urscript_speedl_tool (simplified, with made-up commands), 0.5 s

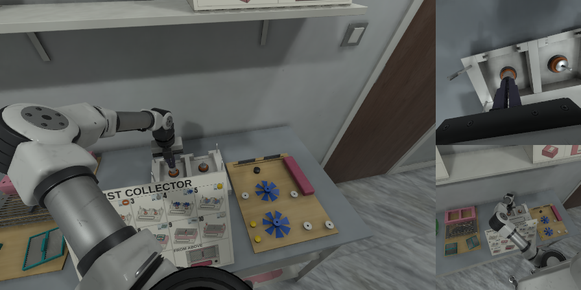R -188 603 513, 0 100 0, 98 0 21, 5. Base. Camera 673, 0 70 72, 100 0 0

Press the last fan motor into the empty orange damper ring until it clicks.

speedl(in_tool([-0.003, -0.001, 0.024, 0.00, 0.00, 0.00]), a=5)
rq_move(255)
set_base([0.000, 0.000, 0.000])
